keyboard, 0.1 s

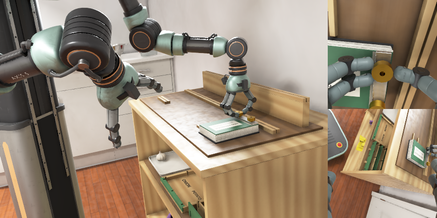R -78 180 610, 15 70 70, 58 -64 51, 126, tips 0 -75 146, 12 74 147, -12 74 147. L 231 341 1001, 0 100 0, 91 0 41, 24, tips 0 23 129, 12 -18 130, -12 -18 130. Base. Camera 390, -3 28 96, 100 10 0

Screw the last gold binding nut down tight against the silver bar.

L> s1 q12 z2 thumb 0 -2 0 index 0 -1 0 middle 0 -1 0
